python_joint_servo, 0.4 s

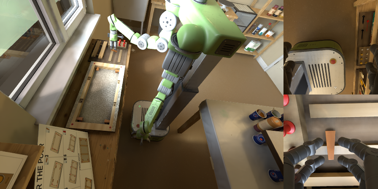R joints 28 -2 58 49 131 134 12, 487 -414 840, 1 0 -100, -1 100 0, 24, tips 18 -20 146, 18 20 147, -18 20 147, -18 -19 147. L joints 66 -30 9 92 156 84 -97, 148 348 572, 0 0 -100, 99 -11 0, 126, tips 18 74 147, 18 -74 147, -18 -74 147, -18 74 147. Torso joints 687. Base. Camera 276 654 1636, -9 -57 -82, -99 -5 14
right.servo_j([0.492, -0.029, 1.018, 0.863, 2.280, 2.339, 0.202])
right.gripper.move(0.024)
right.move_thumb(0.018, -0.020, 0.146)
right.move_index(0.018, 0.020, 0.147)
right.move_middle(-0.018, 0.020, 0.147)
right.move_ring(-0.018, -0.019, 0.147)
left.servo_j([1.151, -0.527, 0.159, 1.604, 2.719, 1.463, -1.686])
left.gripper.move(0.126)
left.move_thumb(0.018, 0.074, 0.147)
left.move_index(0.018, -0.074, 0.147)
left.move_middle(-0.018, -0.074, 0.147)
left.move_ring(-0.018, 0.074, 0.147)
torso.move(0.687)
base.move(0.000, 0.000, 0.000)

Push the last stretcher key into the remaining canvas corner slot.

right.servo_j([0.522, -0.117, 0.974, 0.974, 2.373, 2.237, 0.245])
right.gripper.move(0.023)
right.move_index(0.018, 0.020, 0.146)
right.move_middle(-0.018, 0.020, 0.146)
left.servo_j([1.149, -0.527, 0.158, 1.603, 2.719, 1.463, -1.684])
